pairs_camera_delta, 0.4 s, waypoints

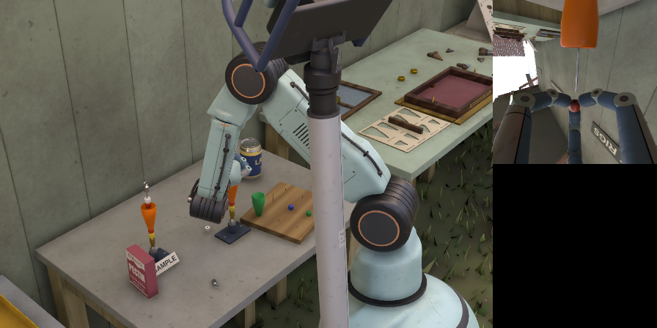R -39 -30 1715, 18 -48 86, -88 -47 -9, 12, tips 0 -15 132, 13 7 133, -12 6 132. Base. Camera 1119, -2 -85 -52

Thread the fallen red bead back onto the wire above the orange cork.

position x=+0 y=+15 z=+8 grip=-12 thumb thumb_x=+0 thumb_y=+3 thumb_z=-2 index index_x=-4 index_y=-4 index_z=-3 middle middle_x=+3 middle_y=-2 middle_z=-2 | base forward=+0 left=+0 turn_left=+0.0
